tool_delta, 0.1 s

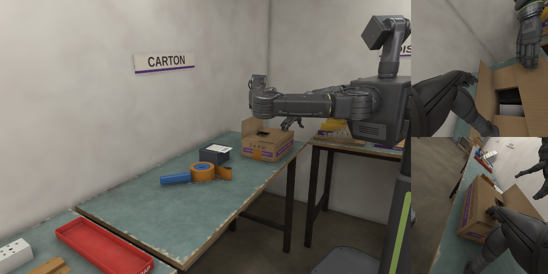R 484 437 1432, -5 100 -1, -86 -5 -51, 81, tips 13 -31 89, 18 111 89, 3 114 89, -9 109 89, -26 105 70. L 266 314 1366, 0 100 0, -7 0 -100, 81, tips 13 13 101, 18 -93 102, 4 -97 101, -10 -98 97, -24 -95 80. Base. Camera 531, -1 30 95, 100 4 0

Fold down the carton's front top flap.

R500495509505501501500t500500500i499492505m498478510r502498501l500500500 L479502502500500461500t500505498i500496498m500500500r500500501l500500500 B500500500
